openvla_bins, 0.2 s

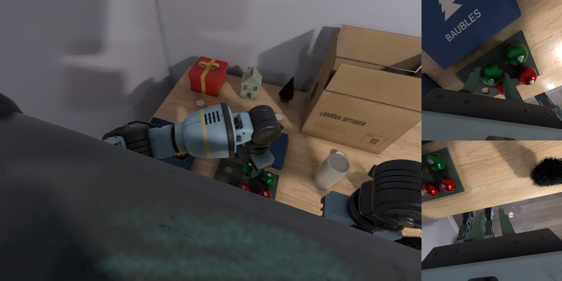R 266 194 452, 0 58 81, 94 28 -21, 30. L 124 83 657, 1 58 82, 42 74 -53, 47. Base. Head 21 54. Camera 1430, 0 -58 -81

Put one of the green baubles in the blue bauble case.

128 128 128 128 128 128 70 128 121 118 128 128 128 104 128 128 128 128 128
